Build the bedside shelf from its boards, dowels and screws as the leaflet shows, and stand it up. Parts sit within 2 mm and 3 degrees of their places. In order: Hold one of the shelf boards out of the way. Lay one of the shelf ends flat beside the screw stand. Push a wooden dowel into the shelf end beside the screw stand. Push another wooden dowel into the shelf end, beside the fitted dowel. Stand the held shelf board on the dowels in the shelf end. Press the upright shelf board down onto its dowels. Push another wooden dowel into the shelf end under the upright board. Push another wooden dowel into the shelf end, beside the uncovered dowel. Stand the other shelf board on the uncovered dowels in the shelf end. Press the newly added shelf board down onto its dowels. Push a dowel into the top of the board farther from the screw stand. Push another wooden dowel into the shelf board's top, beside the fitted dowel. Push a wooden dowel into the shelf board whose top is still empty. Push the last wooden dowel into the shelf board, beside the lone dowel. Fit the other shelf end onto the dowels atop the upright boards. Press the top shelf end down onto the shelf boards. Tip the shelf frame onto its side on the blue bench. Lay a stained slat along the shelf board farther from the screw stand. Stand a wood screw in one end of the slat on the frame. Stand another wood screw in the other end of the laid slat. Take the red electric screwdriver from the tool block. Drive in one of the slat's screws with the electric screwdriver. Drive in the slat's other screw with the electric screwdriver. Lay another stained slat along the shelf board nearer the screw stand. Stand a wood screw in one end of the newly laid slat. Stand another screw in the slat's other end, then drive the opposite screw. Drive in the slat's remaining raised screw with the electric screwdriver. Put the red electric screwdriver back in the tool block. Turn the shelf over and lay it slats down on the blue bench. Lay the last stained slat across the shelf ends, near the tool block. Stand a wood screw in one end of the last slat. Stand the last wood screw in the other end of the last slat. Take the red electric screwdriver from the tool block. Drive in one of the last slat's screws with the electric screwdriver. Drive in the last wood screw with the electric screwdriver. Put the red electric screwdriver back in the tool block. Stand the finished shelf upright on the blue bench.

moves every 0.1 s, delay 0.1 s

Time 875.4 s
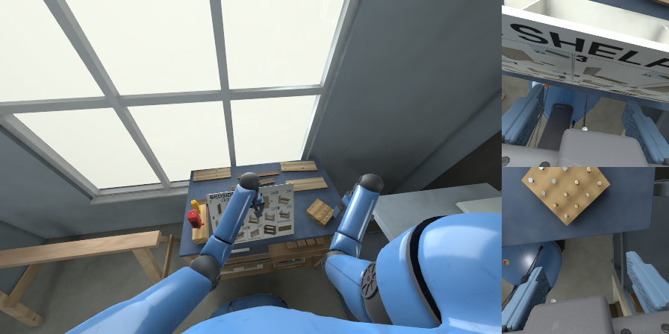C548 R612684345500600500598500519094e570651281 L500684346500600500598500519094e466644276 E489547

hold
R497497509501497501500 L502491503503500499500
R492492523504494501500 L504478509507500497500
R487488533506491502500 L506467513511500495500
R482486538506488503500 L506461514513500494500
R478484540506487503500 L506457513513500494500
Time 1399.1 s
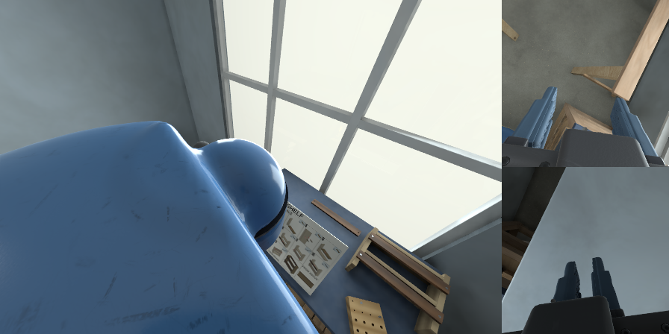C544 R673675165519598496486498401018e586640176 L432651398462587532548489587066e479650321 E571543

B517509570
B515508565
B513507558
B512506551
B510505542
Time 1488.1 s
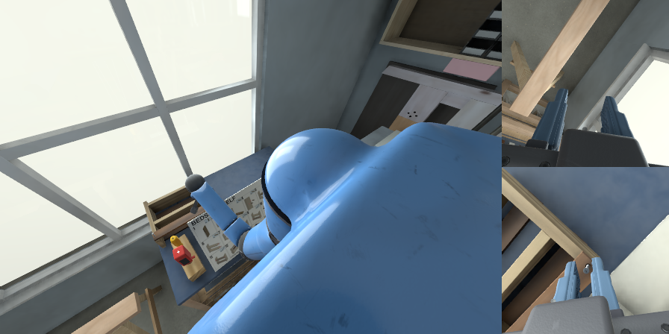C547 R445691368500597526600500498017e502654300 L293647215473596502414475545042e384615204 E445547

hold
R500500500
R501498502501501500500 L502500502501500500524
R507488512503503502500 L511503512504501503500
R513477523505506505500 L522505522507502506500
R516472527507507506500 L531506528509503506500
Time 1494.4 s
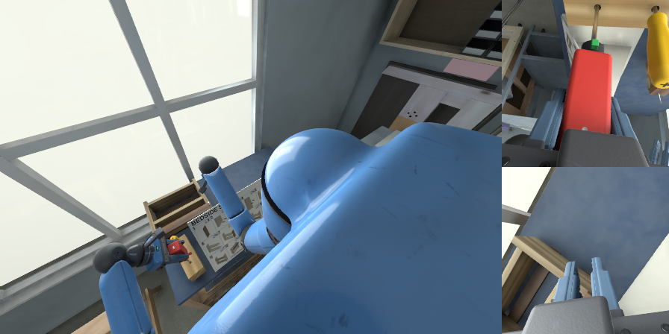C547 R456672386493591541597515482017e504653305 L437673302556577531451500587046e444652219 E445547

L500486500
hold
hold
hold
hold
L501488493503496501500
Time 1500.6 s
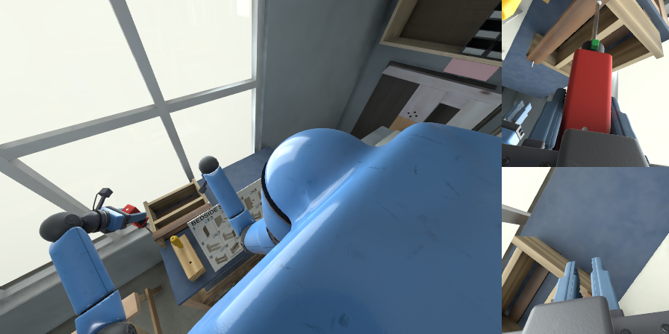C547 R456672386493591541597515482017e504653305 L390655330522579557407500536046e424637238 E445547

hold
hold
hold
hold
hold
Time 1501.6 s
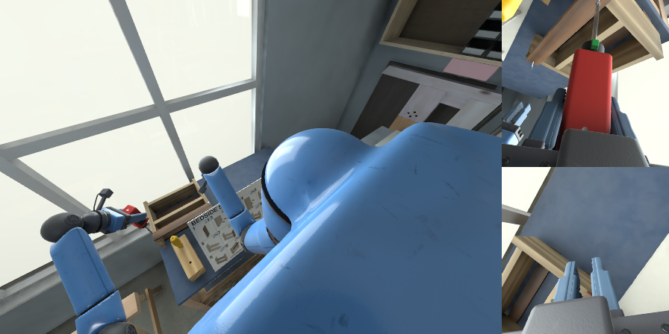C547 R456672386493591541597516482017e504653305 L390656330522579557407500536046e424637238 E445547

L500505500
hold
hold
L499506501
hold
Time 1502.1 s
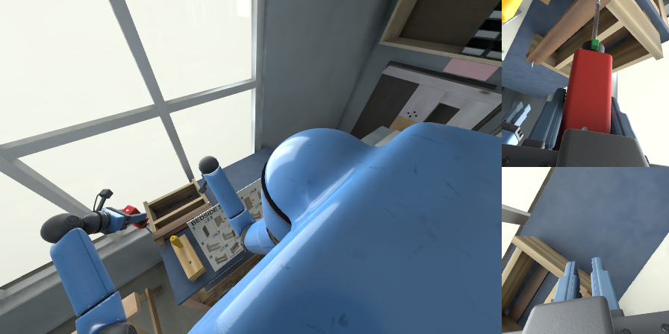C547 R456672386493591541597516482017e504653305 L389656330522579558407500536046e424637238 E445547

L500506500
hold
L500507501
hold
hold
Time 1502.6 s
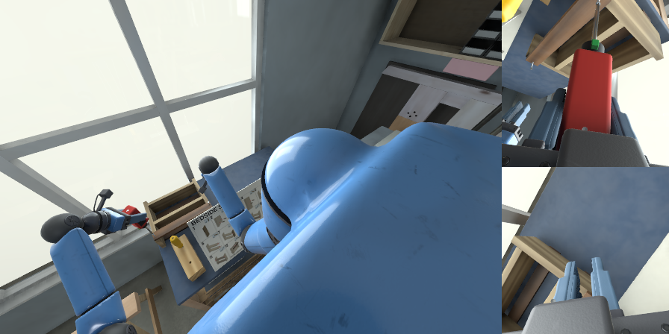C547 R456672386493591541597516482017e504653305 L389656330522579557407500536046e423637238 E445547

hold
hold
L499506500
hold
hold
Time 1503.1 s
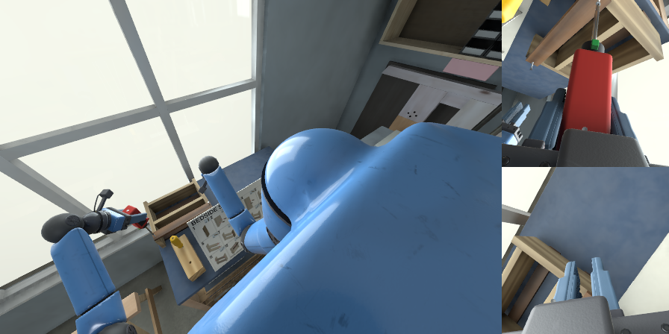C547 R456672386493591541597516482017e504653305 L389656330522579557407500536046e424637238 E445547

L499507501
hold
L499508501
hold
L499509501
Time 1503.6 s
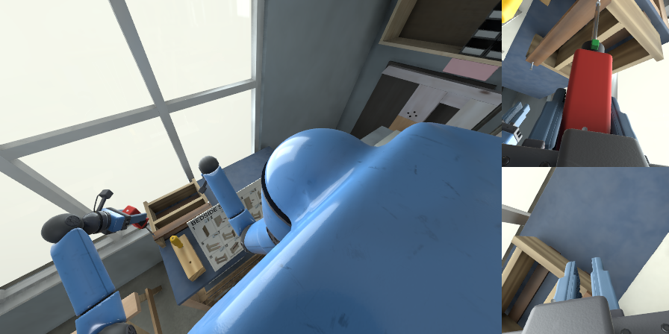C547 R456672386493591541597516482017e504653305 L389656330522579557407500535046e423637238 E445547

hold
L499510501
L499511501
hold
L499512501
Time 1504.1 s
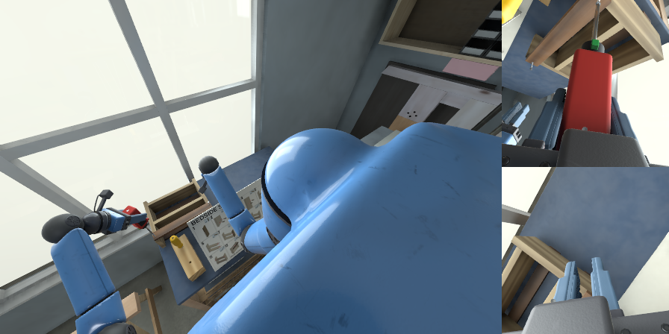C547 R456672386493591541597516482017e503653305 L389657330522579557406500535046e423637239 E445547

hold
L499512502
L499513502
hold
L499514501
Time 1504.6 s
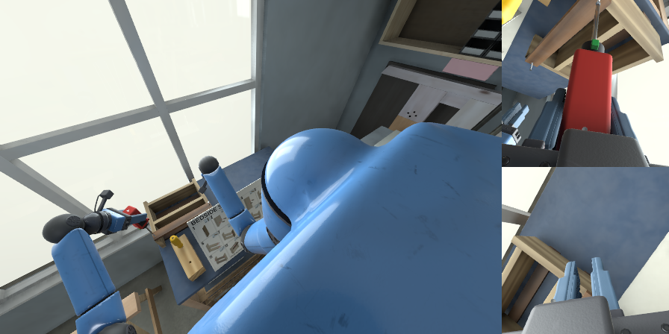C547 R456672386493591541597516482017e503653305 L389657331522579557406500535046e423637239 E445547

hold
L499514502
L499515502
L499515502
L499516502
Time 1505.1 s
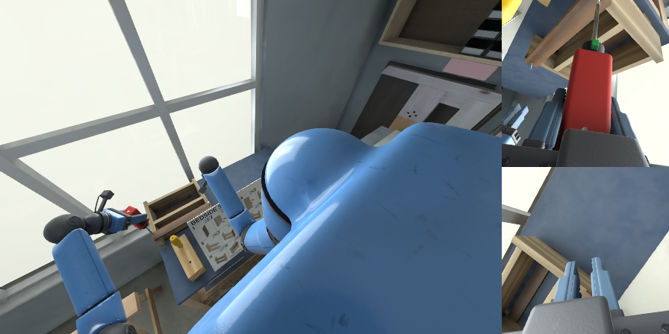C547 R456672387493591541597516482017e503653306 L389658331522579558406500535046e423637239 E445547

hold
hold
hold
hold
L499515501
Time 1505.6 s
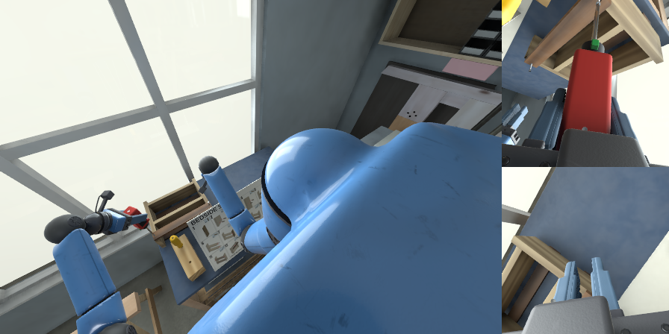C547 R456672387493591541597516482017e503653306 L388658331522579557406500535046e423637239 E445547

hold
hold
L499515502
hold
hold
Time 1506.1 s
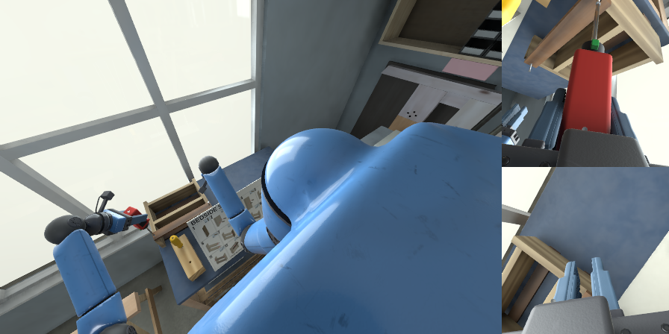C547 R456672387493591541597516482017e503653306 L388659331522579558406501535046e423637238 E445547

hold
hold
L499514501
hold
hold
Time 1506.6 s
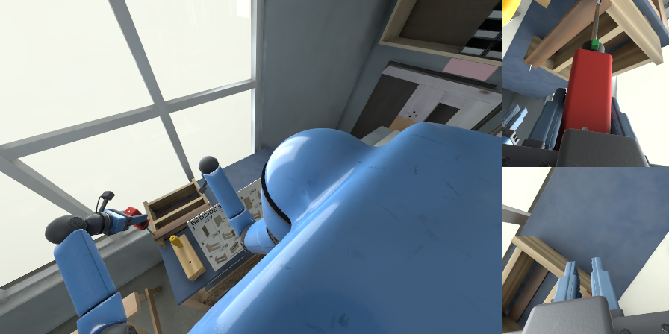C547 R456672386493591541597516482017e503653305 L388659331522579558406501535046e423637238 E445547

L499514502
hold
hold
hold
L499514501
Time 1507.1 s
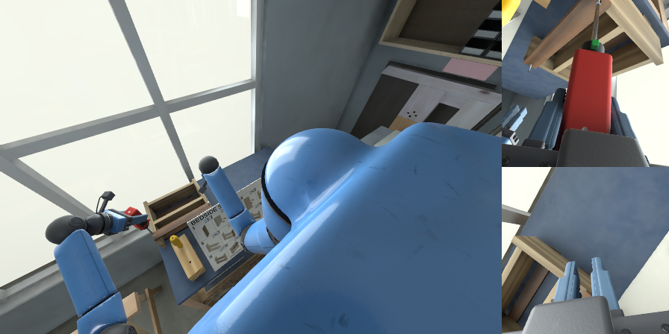C547 R456672387493591541597516482017e503653306 L388659331522579558406501535046e423637238 E445547

hold
hold
hold
L499514502
hold
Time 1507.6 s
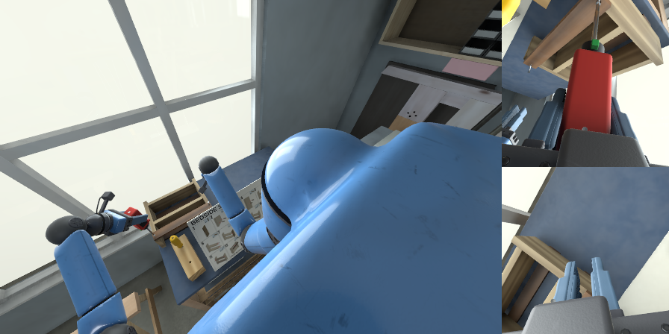C547 R456672386493591541597516482017e503653306 L388660331522579558406501535046e423638238 E445547

hold
hold
hold
hold
hold
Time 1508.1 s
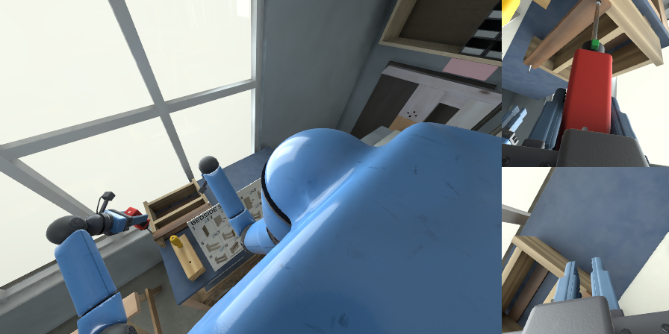C547 R456672386493591541597516482017e503653305 L388660331522579557406501535046e423637238 E445547

L500515501
L500517501
hold
L499517502
L499517502
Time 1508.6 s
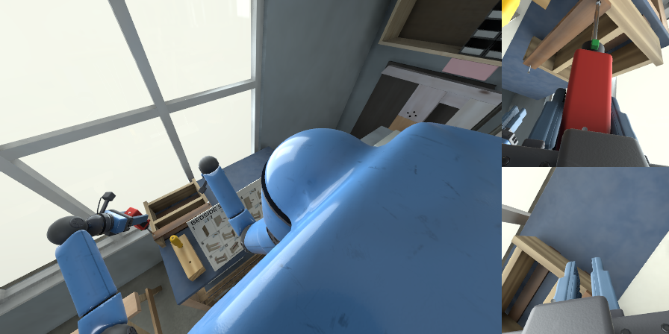C547 R456672387493591541597516482017e503653306 L388660331521579558406500534046e423638238 E445547

L499517502
hold
L499517501
hold
L499517502
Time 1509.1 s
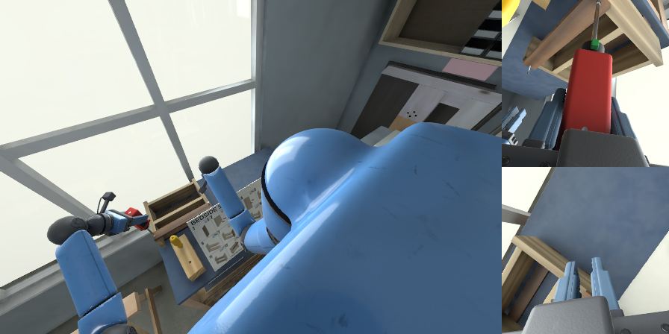C547 R456672387493591541597516482017e503653306 L388660331522579558406501534046e423638238 E445547

L499517502
hold
hold
L500517502
hold
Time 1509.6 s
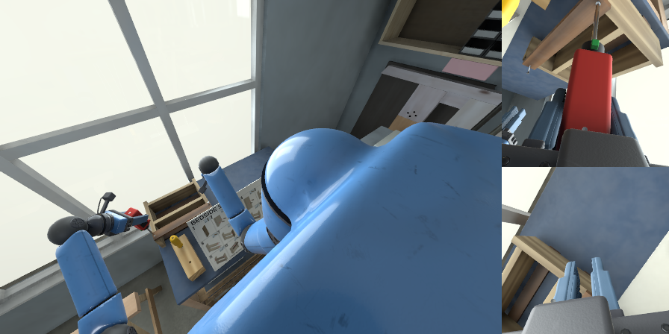C547 R456672387493591541597516482017e503653306 L388661331522579558406501534046e423638238 E445547

L499517501
L499517501
hold
hold
L500517502
